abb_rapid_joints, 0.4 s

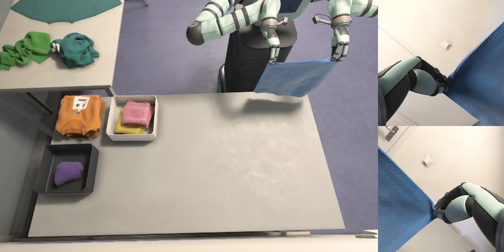R joints 83 57 -41 138 87 -135 128, 490 -124 1074, 47 0 -88, 88 0 47, 0, tips 12 37 103, 17 47 105, 4 47 104. L joints 97 65 -58 138 84 -121 130, 491 123 1073, 47 0 -88, -88 0 -47, 0, tips 11 -36 104, 19 -38 104, 2 -47 106. Torso joints 176. Base. Camera 1095 -442 1797, -42 -1 -91, 3 100 -3
T_ROB_R: MoveAbsJ [83.0,57.3,-41.2,138.4,87.4,-135.2,128.0], vmax, fine, tool0;
T_ROB_R: g_MoveTo 0.0;
T_ROB_R: Set_thumb [12.4,36.8,102.8];
T_ROB_R: Set_index [17.2,46.7,104.9];
T_ROB_R: Set_middle [3.8,47.3,104.3];
T_ROB_L: MoveAbsJ [97.2,65.2,-58.0,138.4,84.4,-120.8,130.4], vmax, fine, tool0;
T_ROB_L: g_MoveTo 0.0;
T_ROB_L: Set_thumb [11.4,-36.0,104.1];
T_ROB_L: Set_index [19.0,-38.4,104.0];
T_ROB_L: Set_middle [2.3,-46.8,106.3];
Set_torso [175.6];
Set_base [0.0,0.0,0.0];

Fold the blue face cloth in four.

T_ROB_R: MoveAbsJ [83.4,57.6,-41.4,138.9,88.1,-135.7,128.9], vmax, fine, tool0;
T_ROB_R: Set_thumb [14.5,47.5,98.5];
T_ROB_R: Set_index [16.6,36.8,101.0];
T_ROB_R: Set_middle [4.0,43.6,102.5];
T_ROB_L: MoveAbsJ [97.7,65.5,-58.1,139.1,85.1,-121.3,131.1], vmax, fine, tool0;
T_ROB_L: Set_thumb [14.4,-51.6,97.2];
T_ROB_L: Set_index [16.9,-31.7,100.7];
T_ROB_L: Set_middle [3.5,-38.7,102.5];
Set_base [0.9,-0.4,0.0];
